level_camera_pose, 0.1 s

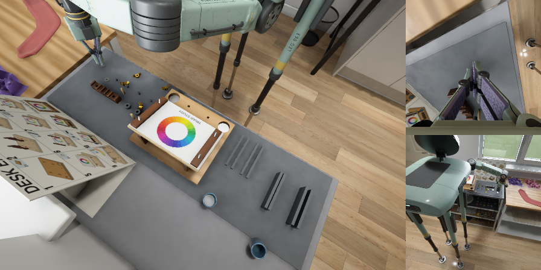R -368 554 528, -3 98 -19, 82 13 55, 0. Base. Camera 1375, 4 92 38, 100 -5 0
R408638382497598481582513555000 B500500500

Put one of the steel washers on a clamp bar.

R407638382493593464597515519000
